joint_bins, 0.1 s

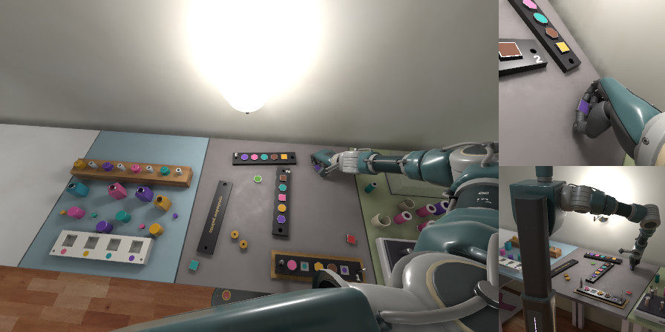R joints 60 60 -114 73 24 -4 67, 512 -375 -1, 0 0 -100, 98 22 0, 11, tips 17 28 106, 17 66 107, 6 44 72, -10 40 63, -21 39 57. Torso joints 827. Base. Camera 121 -17 753, 52 -9 -85, -17 -99 0

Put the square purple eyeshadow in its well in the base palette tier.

128 128 128 128 128 128 128 0 128 128 128 128 128 128 128 128 127 128 128 128 128 128 127 128 128 128 128
